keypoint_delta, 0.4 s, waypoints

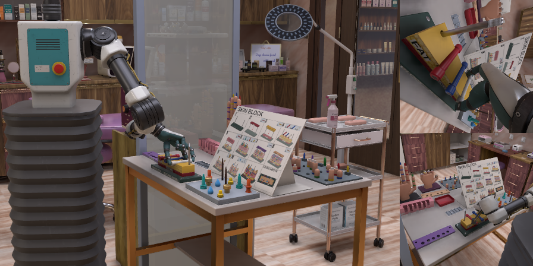R -80 526 2128, 29 79 -53, 85 4 52, 82, tips 14 0 125, 24 93 128, 6 102 125, -10 43 56, -22 42 51. Base. Camera 588, 0 19 98, 100 0 0

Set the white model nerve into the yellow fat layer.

R500502500493500496507500504t501492499i500503499m500504500r500499500l500499501 B500500501
